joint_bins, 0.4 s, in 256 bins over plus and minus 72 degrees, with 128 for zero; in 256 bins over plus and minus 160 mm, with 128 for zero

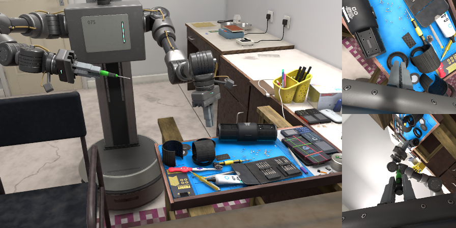R joints 106 32 -121 87 14 27 -140, 652 -31 289, 19 96 -22, -52 -10 -85, 16. L joints 60 5 4 59 -16 -108 -127, 739 329 102, 21 10 -97, 69 -72 8, 3. Torso joints 573. Camera 1620 47 611, -88 15 -46, 18 98 -3

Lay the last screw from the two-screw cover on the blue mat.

128 128 128 128 128 128 128 0 123 126 117 136 118 139 123 0 128
